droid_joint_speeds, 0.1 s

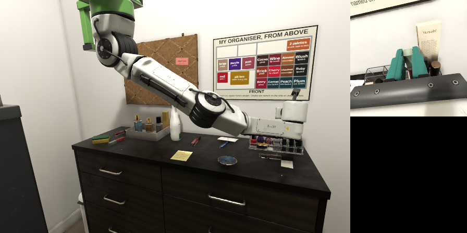R joints 90 54 -68 43 -49 49 -94, 777 -571 165, 96 1 -26, 1 -100 0, 18. Torso joints 563. Base. Camera -176 -464 361, 88 43 -22, 43 -90 -5

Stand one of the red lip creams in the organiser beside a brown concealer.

[-0.04, -0.04, 0.02, -0.07, 0.03, 0.01, -0.09, 0.88, 0.000, 0.000, 0.000, 0.00]
